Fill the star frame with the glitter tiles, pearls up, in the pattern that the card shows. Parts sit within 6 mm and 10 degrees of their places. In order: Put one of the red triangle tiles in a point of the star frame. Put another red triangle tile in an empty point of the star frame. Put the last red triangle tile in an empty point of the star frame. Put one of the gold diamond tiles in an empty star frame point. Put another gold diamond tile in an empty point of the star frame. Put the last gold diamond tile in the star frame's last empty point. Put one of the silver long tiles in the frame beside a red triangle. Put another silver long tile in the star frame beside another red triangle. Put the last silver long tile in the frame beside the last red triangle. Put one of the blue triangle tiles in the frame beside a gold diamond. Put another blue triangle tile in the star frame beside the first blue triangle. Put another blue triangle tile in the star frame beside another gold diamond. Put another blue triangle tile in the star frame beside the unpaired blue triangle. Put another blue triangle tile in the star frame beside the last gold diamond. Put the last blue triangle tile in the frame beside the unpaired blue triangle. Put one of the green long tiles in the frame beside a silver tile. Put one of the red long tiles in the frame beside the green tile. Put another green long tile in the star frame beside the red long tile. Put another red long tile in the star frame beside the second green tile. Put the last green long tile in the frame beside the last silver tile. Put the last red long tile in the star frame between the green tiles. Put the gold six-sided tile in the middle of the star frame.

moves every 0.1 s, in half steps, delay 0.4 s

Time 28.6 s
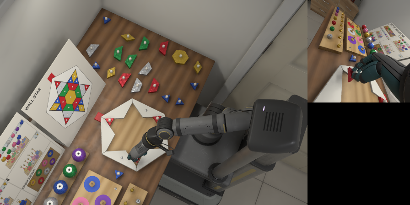C568 R518848325500600498411499454003t513530604i521545605m506547605e615779345

R500522502
R500518500
R500516500
R498510498
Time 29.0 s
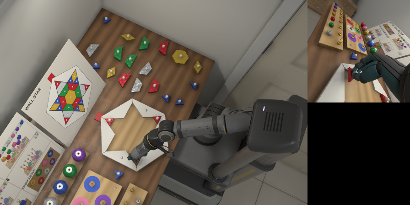C568 R518852325498600499410497457003t513530604i521545605m506547605e615780345

R499508494
R499504494
hold
R500500500
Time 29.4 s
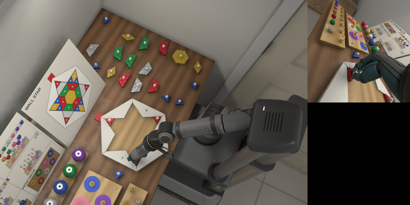C568 R518855325497600499410497457003t513530604i521545605m506547605e614779346

hold
hold
Rt500505498i499498499m499497498
Rt500499500i500500501m500499500
Ri500501500m500501500
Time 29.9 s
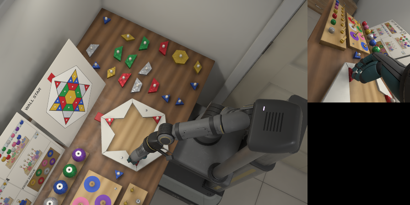C568 R518856324497600499410497457003t513530604i521545605m506547605e613778347

Rt500499500i500502500m500502500
Rt500498500i500503500m500503500
R500498502t500497500i500503500m500503500
R500494502t500492500i500510500m500508500
R500488502t500494500
R500478502i499508500
R500470504
